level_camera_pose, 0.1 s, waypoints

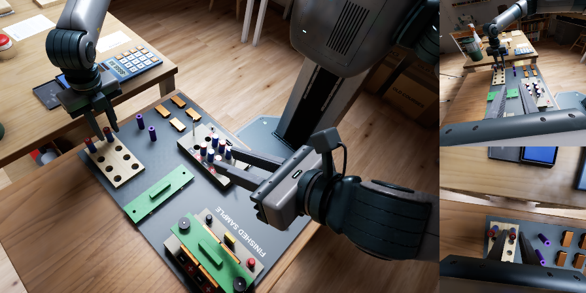R -264 597 450, 0 100 0, 71 0 70, 34. L 50 409 255, -59 54 60, 71 0 70, 34. Camera 662, 7 82 57, 100 -8 0
R434649363500600500571500570034 L513602314441554560571500570034

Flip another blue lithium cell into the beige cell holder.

R434649363500600500571500571000 L513602314441555559571500570034
